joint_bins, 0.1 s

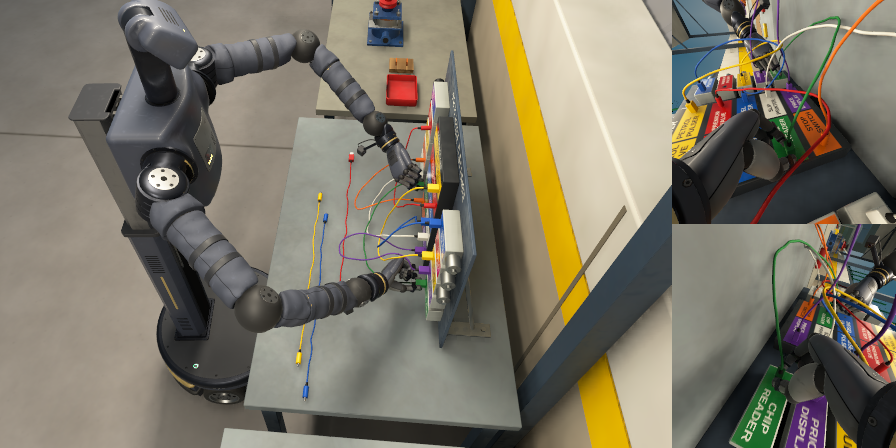R joints 71 49 -111 83 -87 -13 93, 661 -224 75, 90 -6 -44, 4 100 -6, 3, tips 17 35 124, 16 62 126, 6 45 63, -10 43 56, -22 42 51. L joints 86 33 -115 78 5 5 16, 694 82 147, 81 -12 -57, 16 99 1, 6, tips 18 -34 124, 16 -63 125, 6 -45 62, -11 -43 56, -22 -42 51. Torso joints 743. Base. Camera 435 -960 1260, 0 62 -78, 100 -1 0

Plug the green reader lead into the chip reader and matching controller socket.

128 128 128 127 127 128 130 0 128 128 128 128 128 128 128 128 128 128 128 128 128 128 128 129 128 127 129 129 126 129 23 128 129 128 128 126 128 128 128 128 128 128 128 128 128 128 128 128 128 128
